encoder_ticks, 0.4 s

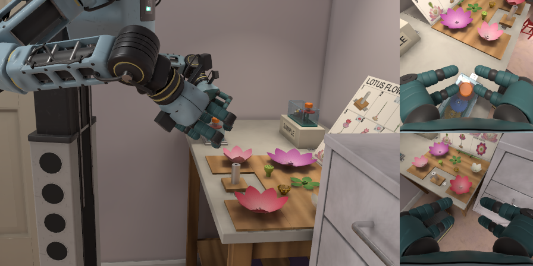R joints -51 19 47 137 86 -73 32, 297 -331 1002, 56 49 -67, 66 -75 0, 41, tips 19 -28 113, 19 28 113, -19 28 113, -19 -29 113. L joints -41 13 30 117 78 -70 10, 305 298 881, 51 -58 -64, -75 -66 0, 23, tips 19 19 109, 19 -19 109, -19 -20 109, -19 20 109. Torso joints 802. Base. Camera 304 -1040 1218, -5 96 -29, 100 6 4
1466,2263,2587,3604,3027,1222,2407,41,19,-28,113,19,28,113,-19,28,113,-19,-29,113,1577,2199,2391,3383,2939,1255,2163,23,19,19,109,19,-19,109,-19,-20,109,-19,20,109,802,0,0,2048

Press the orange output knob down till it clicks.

1466,2263,2587,3604,3027,1222,2407,40,19,-29,113,19,29,113,-19,28,112,-19,-29,113,1575,2204,2399,3392,2944,1248,2172,8,19,12,109,19,-12,109,-19,-12,109,-19,12,109,802,0,0,2048
